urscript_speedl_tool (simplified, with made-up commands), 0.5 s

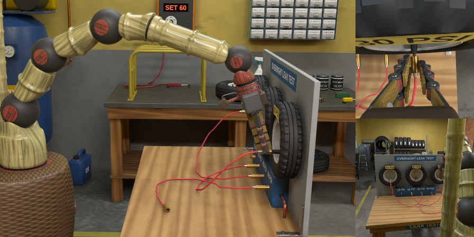R 269 433 1417, 32 95 0, -2 0 -100, 15. Camera 657, 0 24 97, 100 -1 0

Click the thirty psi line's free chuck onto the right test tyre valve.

speedl(in_tool([0.018, -0.001, 0.005, 0.00, 0.00, 0.00]), a=5)
rq_move(255)
